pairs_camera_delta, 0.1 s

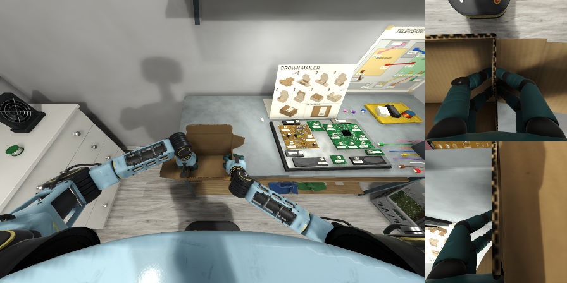R 100 84 694, 2 -28 96, -100 -1 2, 3, tips 18 -4 128, 19 14 128, -19 15 130, -19 -4 129. L -114 120 699, 1 50 87, -100 -2 2, 0, tips 18 5 131, 19 -10 131, -19 -7 131, -19 8 131. Base. Head 0 56. Camera 668, 0 -56 -83

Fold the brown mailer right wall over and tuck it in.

R: position x=-1 y=+2 z=+2 rotation rx=-0.1 ry=-0.3 rz=+0.5 grip=-3 thumb thumb_x=+0 thumb_y=+15 thumb_z=-8 index index_x=+0 index_y=-16 index_z=-6 middle middle_x=+0 middle_y=-30 middle_z=-17 ring ring_x=+0 ring_y=+25 ring_z=-17 | L: position x=+0 y=+2 z=+3 rotation rx=+0.2 ry=-0.1 rz=+0.0 thumb thumb_x=+0 thumb_y=-3 thumb_z=-1 index index_x=+0 index_y=+7 index_z=-2 middle middle_x=+0 middle_y=+7 middle_z=-3 ring ring_x=+0 ring_y=-9 ring_z=-4 | base forward=+0 left=+0 turn_left=+0.0 | head pan=-0.2 tilt=-0.1
